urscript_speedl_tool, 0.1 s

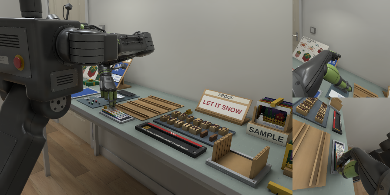R -158 366 1063, 1 100 0, 35 0 -94, 6, tips 14 37 124, 24 55 125, 6 61 126, -10 41 57, -21 40 52. L -261 55 1263, 86 51 8, -6 26 -96, 96, tips 15 12 123, 21 -106 124, 4 -106 125, -13 -107 122, -28 -104 102. Base. Camera 1229, 1 30 96, 100 -4 0

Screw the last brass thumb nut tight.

speedl(in_tool([0.003, -0.003, -0.002, 0.02, 0.00, 1.18]), a=5) # right
rq_move(255) # right
set_thumb([0.000, 0.000, 0.000]) # right
set_index([0.000, 0.000, 0.000]) # right
set_middle([0.000, 0.000, 0.000]) # right
set_ring([0.000, 0.000, 0.000]) # right
set_little([-0.003, 0.009, -0.010]) # right
speedl(in_tool([0.003, 0.002, 0.002, 0.00, 0.00, 0.00]), a=5) # left
rq_move(0) # left
set_thumb([0.000, 0.000, 0.000]) # left
set_index([0.000, 0.000, 0.000]) # left
set_middle([0.000, 0.000, 0.000]) # left
set_ring([0.000, 0.000, 0.000]) # left
set_little([0.000, 0.000, 0.000]) # left
set_base([0.000, 0.000, 0.00])
